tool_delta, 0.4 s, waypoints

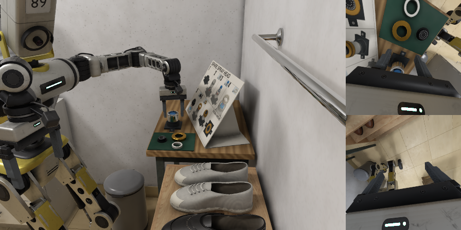R -308 329 503, 0 100 0, -31 0 -95, 110. L -15 456 1073, 0 100 0, -100 0 -8, 62. Base. Camera 1378, -2 39 92, 100 4 0

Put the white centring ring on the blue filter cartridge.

R500500500 L592503528500500500500 B500500500
